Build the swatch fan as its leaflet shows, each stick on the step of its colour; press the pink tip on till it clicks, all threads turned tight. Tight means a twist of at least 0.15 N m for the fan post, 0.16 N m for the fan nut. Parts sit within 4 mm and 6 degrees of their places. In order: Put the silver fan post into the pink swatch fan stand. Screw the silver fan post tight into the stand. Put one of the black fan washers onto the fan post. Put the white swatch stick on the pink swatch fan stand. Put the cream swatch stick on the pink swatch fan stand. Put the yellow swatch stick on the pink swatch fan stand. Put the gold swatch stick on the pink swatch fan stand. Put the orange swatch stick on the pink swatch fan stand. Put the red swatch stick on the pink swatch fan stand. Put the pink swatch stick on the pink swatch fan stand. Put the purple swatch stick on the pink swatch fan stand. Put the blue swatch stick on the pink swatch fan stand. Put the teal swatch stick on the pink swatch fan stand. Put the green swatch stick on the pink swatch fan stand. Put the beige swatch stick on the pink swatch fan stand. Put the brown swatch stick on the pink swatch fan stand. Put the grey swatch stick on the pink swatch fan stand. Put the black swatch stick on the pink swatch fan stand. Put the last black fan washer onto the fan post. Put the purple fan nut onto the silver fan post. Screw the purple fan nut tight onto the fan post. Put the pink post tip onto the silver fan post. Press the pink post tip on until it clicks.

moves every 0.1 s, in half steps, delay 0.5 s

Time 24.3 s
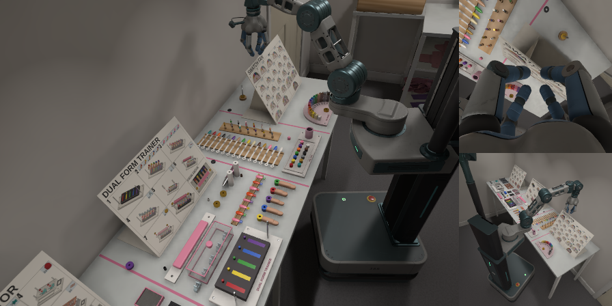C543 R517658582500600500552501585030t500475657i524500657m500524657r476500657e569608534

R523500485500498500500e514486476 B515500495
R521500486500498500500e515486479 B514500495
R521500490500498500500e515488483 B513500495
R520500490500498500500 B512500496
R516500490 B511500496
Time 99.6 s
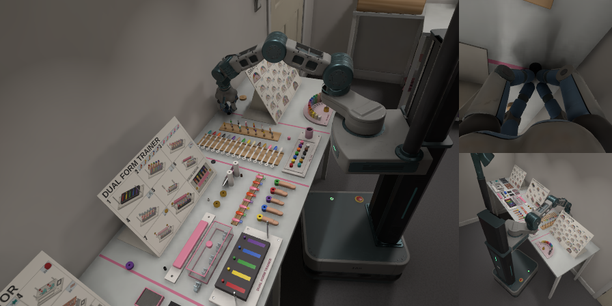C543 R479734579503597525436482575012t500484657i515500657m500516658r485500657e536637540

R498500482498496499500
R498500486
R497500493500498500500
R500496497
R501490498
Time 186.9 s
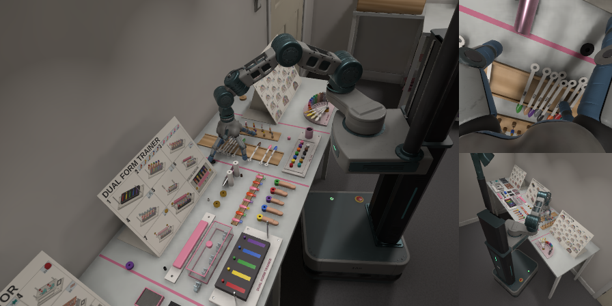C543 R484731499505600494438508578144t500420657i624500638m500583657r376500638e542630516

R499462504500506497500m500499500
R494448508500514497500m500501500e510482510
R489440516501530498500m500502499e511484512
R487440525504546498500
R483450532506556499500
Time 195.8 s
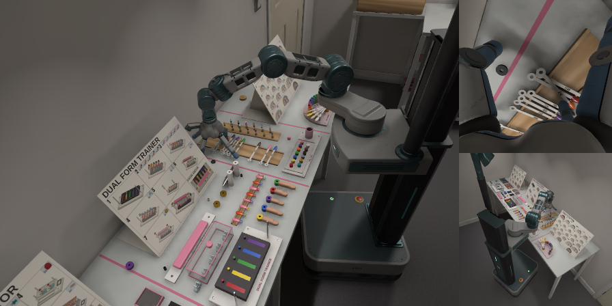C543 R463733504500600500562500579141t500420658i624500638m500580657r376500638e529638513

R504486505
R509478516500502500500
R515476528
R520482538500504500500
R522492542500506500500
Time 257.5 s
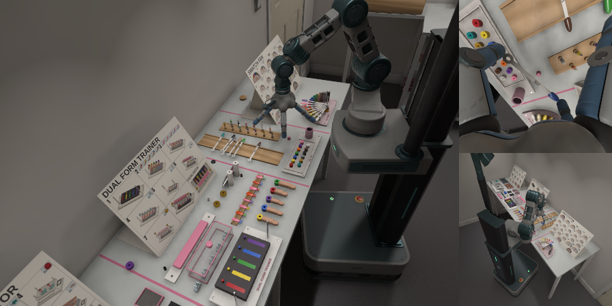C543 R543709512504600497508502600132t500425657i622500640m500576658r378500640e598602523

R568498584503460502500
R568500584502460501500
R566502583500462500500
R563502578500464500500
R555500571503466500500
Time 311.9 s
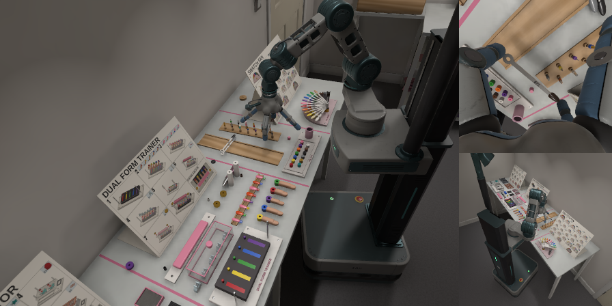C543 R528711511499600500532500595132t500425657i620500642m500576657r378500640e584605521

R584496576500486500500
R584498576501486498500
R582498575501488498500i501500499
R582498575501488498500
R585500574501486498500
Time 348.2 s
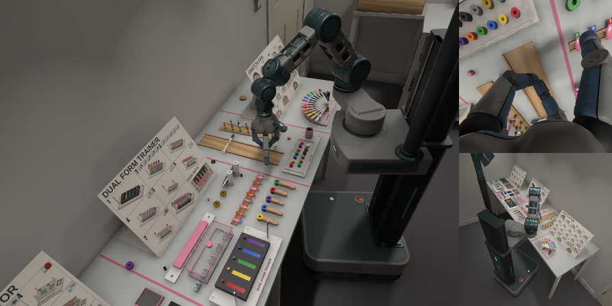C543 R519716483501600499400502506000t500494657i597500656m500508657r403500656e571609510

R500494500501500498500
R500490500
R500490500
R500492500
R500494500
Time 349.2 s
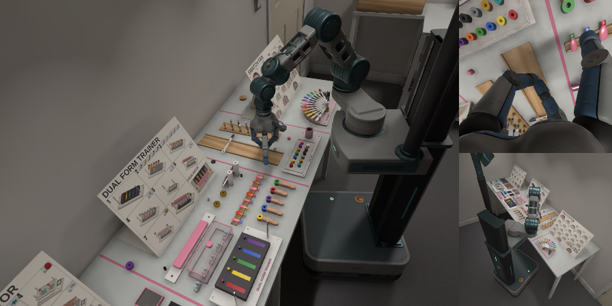C543 R519714483502600499400502506000t500494657i597500656m500508657r403500656e571608510

R499496504
R499492509
R499490512
R499488516
R499488519
R499486522
R498486523
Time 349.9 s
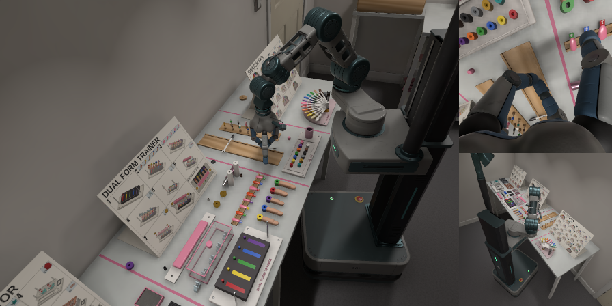C543 R519713483502600499400502506000t500494657i597500656m500508657r403500656e571608511

R498488523
R499490522
R499490522
R501490523
R501492523
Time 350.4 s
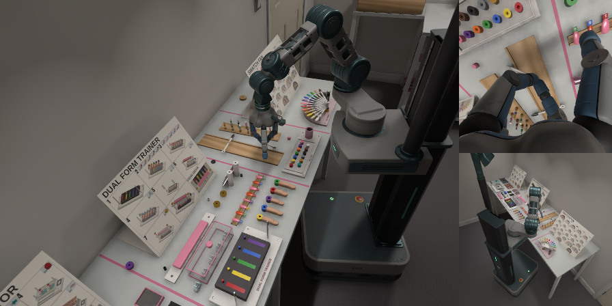C543 R518710487502600499400502506000t500494657i597500656m500508657r403500656e573607513

R501494523
R502494521
R502496518
R501498513
R500498507
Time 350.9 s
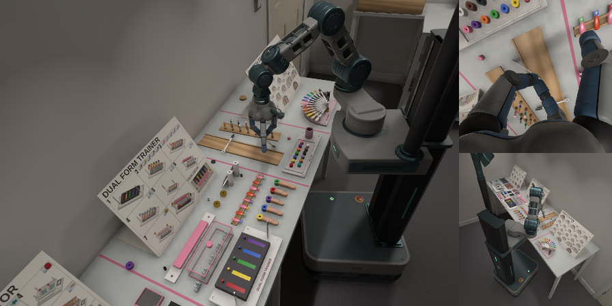C543 R518707494502600499400502506000t500494657i597500656m500508657r403500656e575605516

hold
Rt500503499i503500499m500495498r497500499
Rt500502499i508500496m500496498r492500496
Ri510500495r490500495
Ri509500495m500495497r491500495
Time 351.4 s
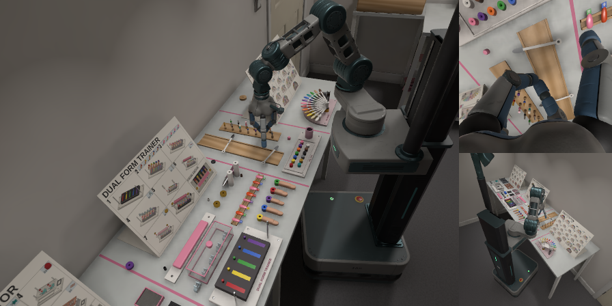C543 R519706499502600499400502506000t500494657i597500656m500508657r403500656e577604518

Ri507500496r493500496
R501502498m500496497
R499506494500504500500t500498499i506500496m500500498r494500496
R498514486500510500500t500491500i511500492m500507500r489500492
R495528472500520497500t500486500i513500490m500512500r487500490
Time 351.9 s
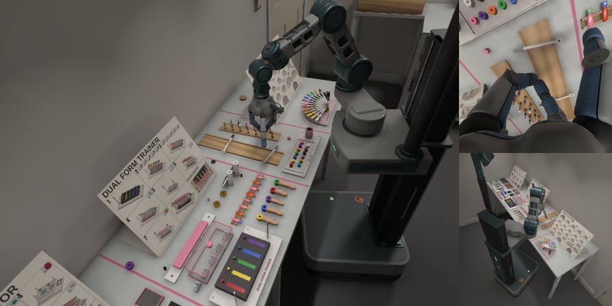C543 R519706499502600499400502506000t500493658i605500652m500509658r395500652e577604518

R494542459496528492500i511500491r489500491
R491552450491534481500e438544484
R490558444488538472500
R491556450490536473500
R492548455492530480500
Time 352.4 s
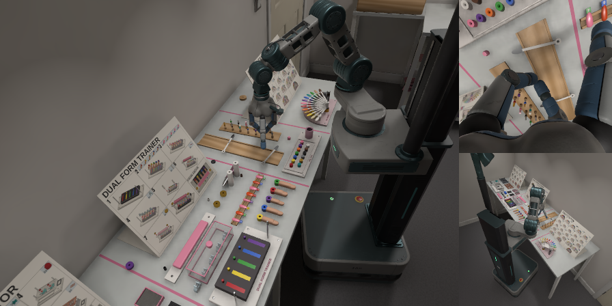C543 R518708497502600499401502512004t500488657i616500645m500512657r385500645e574606517

R495538465496524488500t500501500
R496532475499518494500m500499500
R498526486
R499518494500504500500
hold
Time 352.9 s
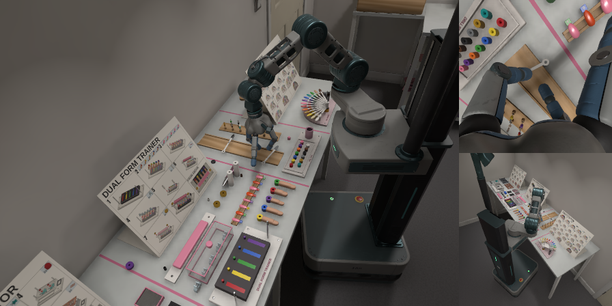C543 R517721484518598490410520538023t500479657i624500638m500521657r376500638e560615513

R500502500
hold
hold
hold
R501506498
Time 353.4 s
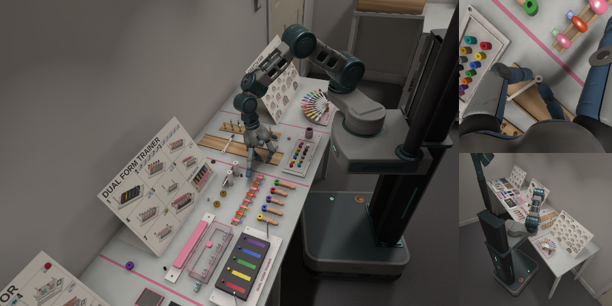C543 R516729478523597487418526550021t500480657i624500638m500520657r376500638e552621510

R502510497
R502512497
R501510498
R500508500
hold
R499504502
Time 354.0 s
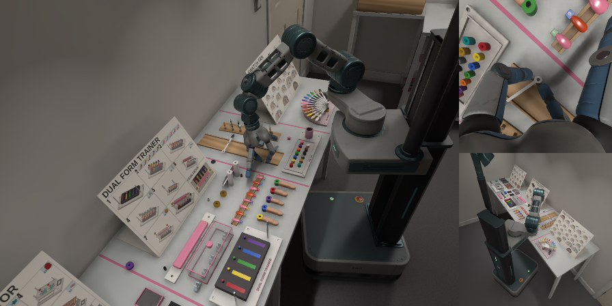C543 R516729478522597486418526551021t500480657i624500638m500520657r376500638e552621510

R500504500
R500504500
R500504500
hold
R500502500
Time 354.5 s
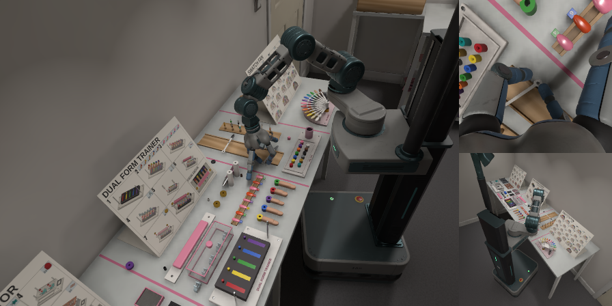C543 R517732478522597486418526550021t500480657i624500638m500520657r376500638e551622510

hold
hold
hold
Rt500504500m500496500
Rt500505500
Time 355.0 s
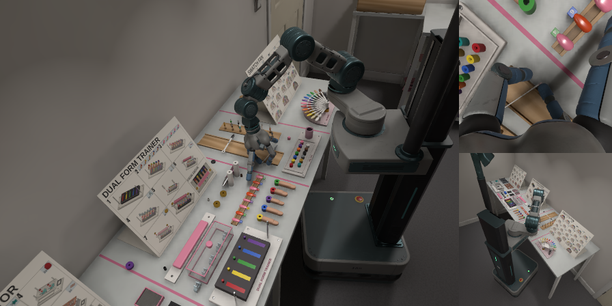C543 R517733478522597486418526550021t500480657i624500638m500520657r376500638e551623509

Rt500505500m500496500
R500502500t500505500m500496500
Rt500501500m500499500
Rt500503498i499500501m500495498r503500503
Rt500501500i500500499m500497500r499500500
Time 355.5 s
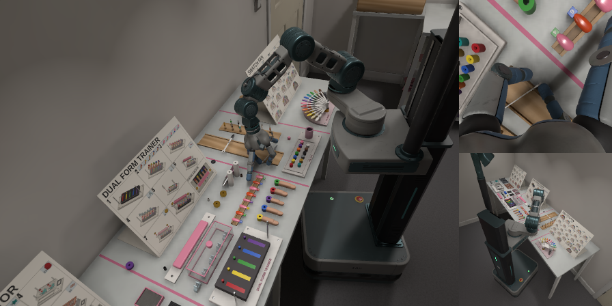C543 R517733478522597486418526550020t500481657i624500638m500520657r376500638e551623509

Rt500503499i499500501m500496498r502500501
Ri496500503r503500503
Rt500499501i501500499m500502501r499500499
Rt500501500i499500501m500498500r500500501
Ri496500503r503500502
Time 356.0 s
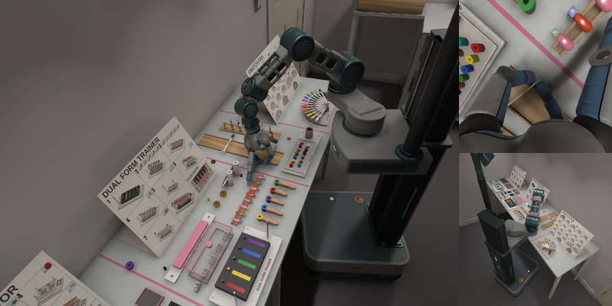C543 R517733478522597486418526551008t500487657i624500639m500514657r377500639e551623509

Rt500502499i494500505m500497499
Rt500499501i502500498m500502502r498500498
Rt500498501i505500496m500502502
hold
hold
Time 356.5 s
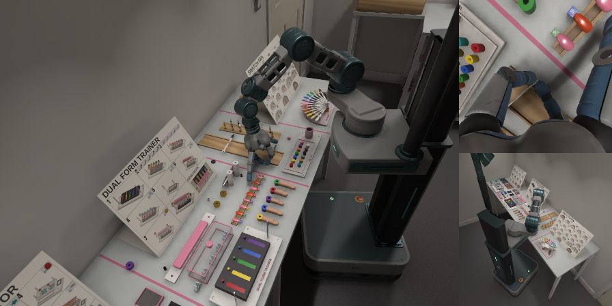C543 R517733478522597486418526551004t500489657i622500639m500511656r377500640e551623509

Rr499500499
hold
hold
R497500500
R496500502
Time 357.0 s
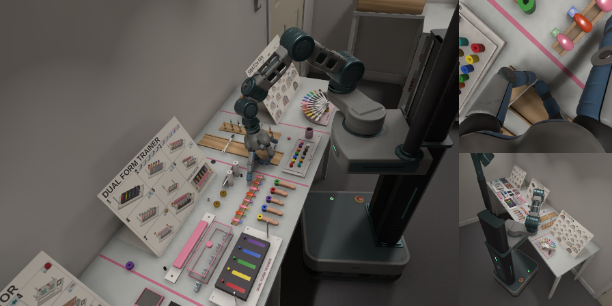C543 R517733478522597486418526551005t500488658i623500639m500512658r377500639e551623509

R495500504
R495500504
R495500504
hold
hold
hold
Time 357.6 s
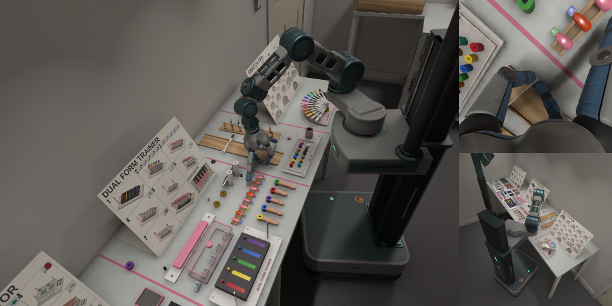C543 R516733478522597486418526550006t500487658i624500638m500512658r376500638e550623509

hold
R499498502t500489500m500512500
R496498502t500479500m500521500
R496498502
R496498502t500489500
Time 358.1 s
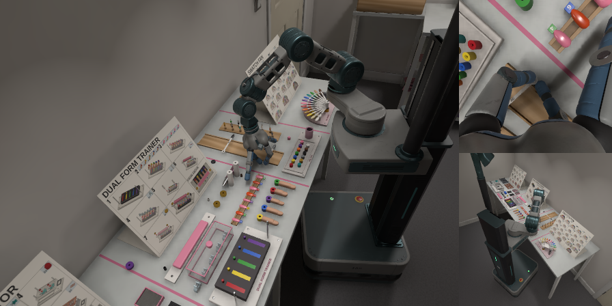C543 R515733479522597486418526550006t500487658i624500638m500512658r376500638e550623510

R496498502m500510500
R496498502m500508500
R499492502m500507500
R500486500
R500478500m500500501
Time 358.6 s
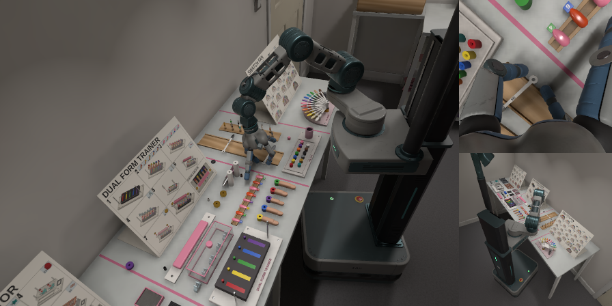C543 R514733479522597486418526550042t500468658i624500638m500529657r376500638e550623510

R500474500m500497501
R500480500m500496500
hold
hold
hold
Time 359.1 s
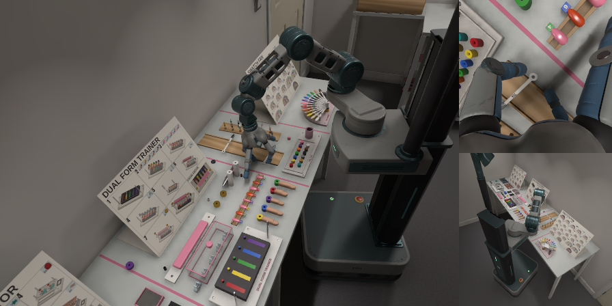C543 R514730480522597486418526551051t500467658i624500638m500537657r376500638e550622510

R504492501502504501500t500488500m500511500
R509482501503510500500t500476500m500523500
R518466503504518498500t500466500m500534500
R527454504505528496500t500463500m500538500
R534440507511540495500
R538432509515552496500t500487499
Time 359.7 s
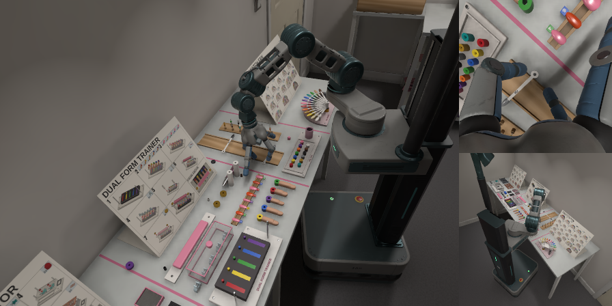C543 R514727480522597486418526551047t500467658i624500638m500533657r376500638e551620511

R531442512516558499500
R524460514516562501500
R515484518518564503500e543482505
R508504520517564504500e530494502
R502522521517564504500e517500497
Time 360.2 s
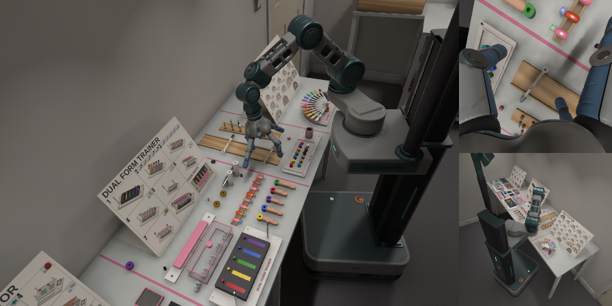C543 R519717481521597487431524568131t500424658i624500638m500573658r376500638e559613513

R499534522515562506500
R496544519511560505500
R496546519509556504500
R496548517506548502500
R498546510503540500500
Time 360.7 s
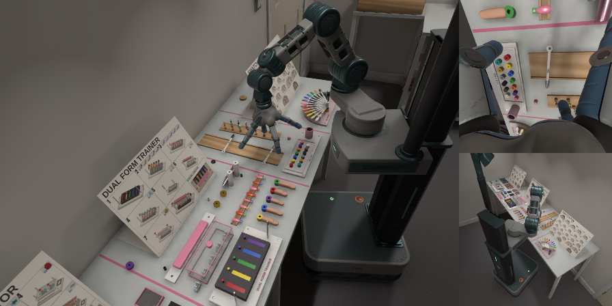C543 R525709485513599492480510598140t500420658i624500638m500579658r376500638e572606515

R499540509502528501500
R498534506502518501500
R499526502500510500500
R499518502500504500500
R500508500
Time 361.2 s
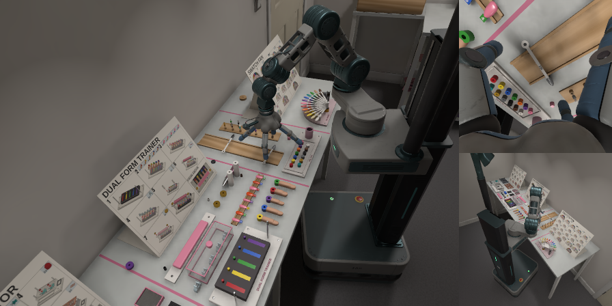C543 R524722490506600497537500593140t500420658i624500638m500579658r376500638e569609513

R503502500500500500500
R500500500
hold
hold
hold
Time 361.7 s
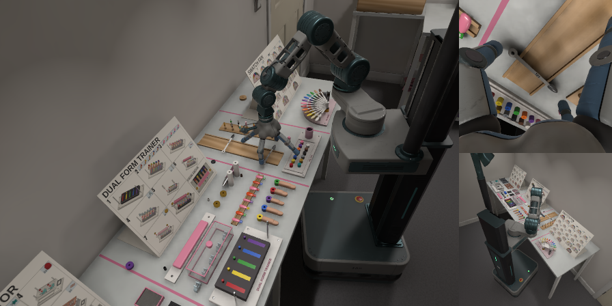C543 R523729492506600497549500587140t500420658i624500638m500579658r376500638e566612512

R500506500
R500514500
R500522500
R500524500
R499520502
R499512502
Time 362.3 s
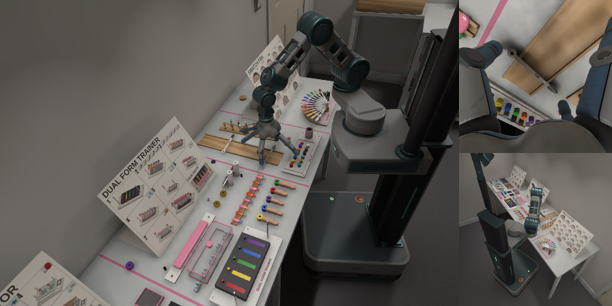C543 R524729492506600497549500587140t500420658i624500638m500579658r376500638e566612512

hold
R500502500
hold
R500500500
Rt500505500m500496500
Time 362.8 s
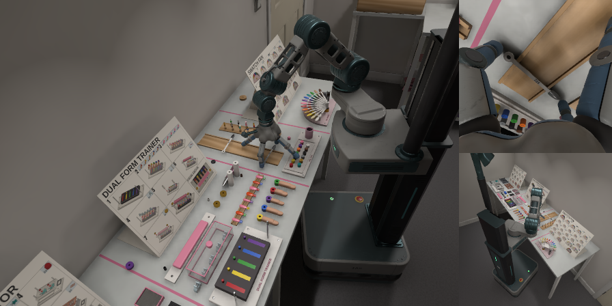C543 R523734492506600497548500587140t500420658i624500638m500579658r376500638e563614511

hold
R500498500t500505500m500496500
Rt500501500m500499500
Rt500501500i499500501m500499500r502500502
Rm500498500
Ri498500502r503500503
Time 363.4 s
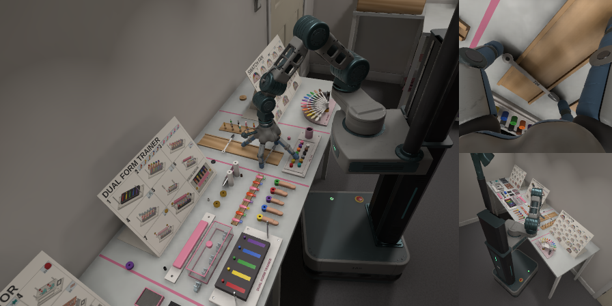C543 R523735492506600497548500587136t500423658i624500638m500578658r376500638e563614511

Rt500501500
hold
hold
Rr499500499
hold
hold
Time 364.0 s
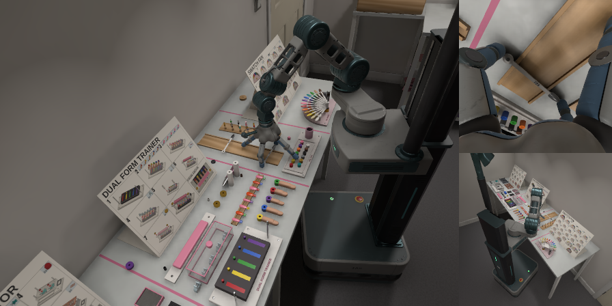C543 R523734492506600497549500587132t500425657i623500639m500576658r379500641e563614511

hold
R500496500
R500492500
R500486500
R500484500
R500484500
R500486500
hold
R500496500
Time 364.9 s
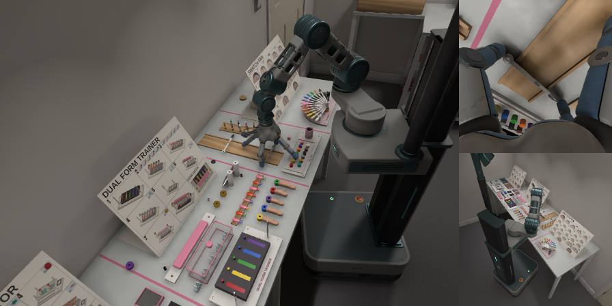C543 R523733492506600497549500587132t500425657i622500640m500576657r378500640e563613512

hold
R500500500
R500500500
R502488501e512500504
R504474505
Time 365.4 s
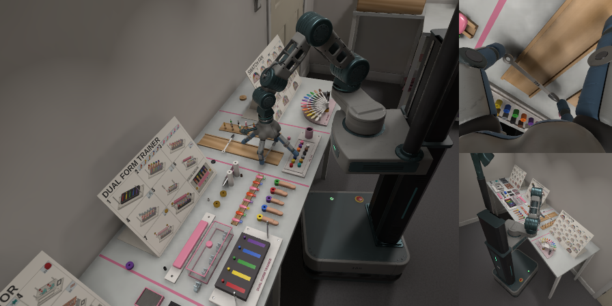C543 R523730492506600497549500587132t500425657i622500640m500576657r378500640e565612512

R517454517500498500500
R530440533500496500500
R546434552500492500500
R558438567500490500500
R562450575500490500500
R566462580500490500500
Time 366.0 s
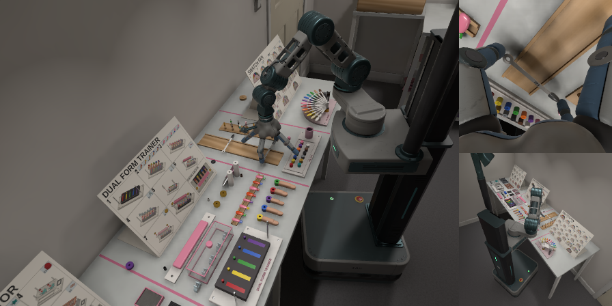C543 R524726493506600497548500588132t500425657i622500640m500576657r378500640e570609514

R568472584500488500500
R571480587502488501500
R572486585502488501500
R573492583502488501500
R575496584503490502500
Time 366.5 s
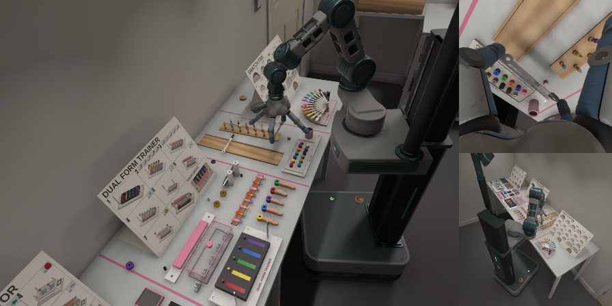C543 R538711509505600497541501591132t500425657i622500640m500576657r378500640e592599524

R576496583503490502500
R579496580502490501500
R580498578502490501500
R580500578502490501500
R581502576502490501500
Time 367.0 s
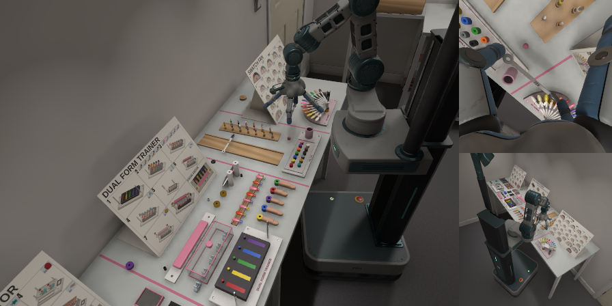C543 R555706530503600498531501595132t500425657i622500640m500576657r378500640e609596529

R579502575502490501500
R579500572502490501500
R572500568503492500500
R564500559501494498500
R552500548501494498500
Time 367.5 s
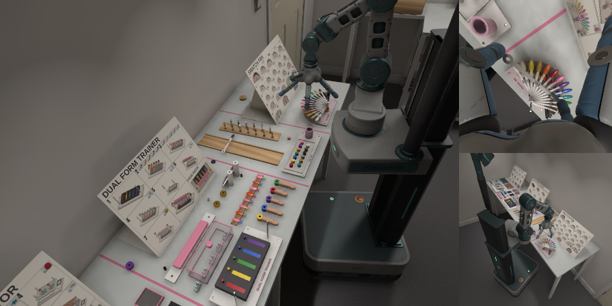C543 R576706552501600499522501597132t500425657i622500640m500576657r378500640e626595529

R541500536
R527500524501496498500
R514500515e509506504
R507500507e509504501
hold
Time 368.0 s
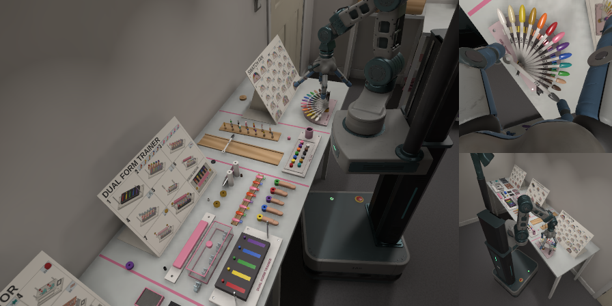C543 R597706572500600499514501599132t500425657i622500640m500576657r378500640e633595529

hold
hold
R500500500
hold
hold
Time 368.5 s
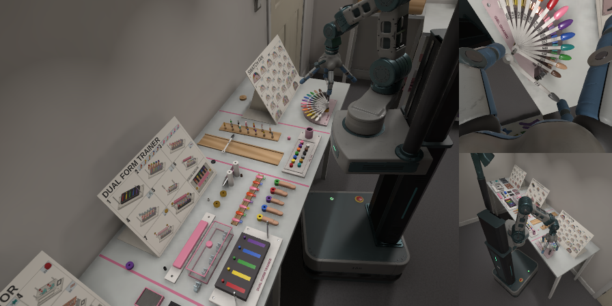C543 R603706576500600500511500599132t500425657i622500640m500576657r378500640e635596530

hold
R500506500
R497514500502498501500
R497522500502496501500
R498524499
